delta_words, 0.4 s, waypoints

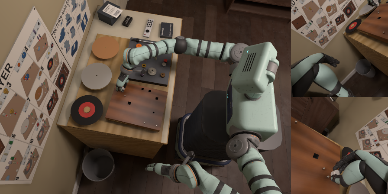R -79 982 461, 1 100 1, -63 1 -78, 9, tips 13 27 104, 21 48 105, 5 50 105. L 100 904 47, 0 100 0, 99 0 -16, 81, tips 13 10 103, 18 -89 104, 3 -90 105. Base. Camera 1095, 4 92 39, 100 -4 0

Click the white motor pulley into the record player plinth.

R left 5 down 25 near 3 tipaway 0 close 9t501507498i499497499m500496499 L right 0 B500500500
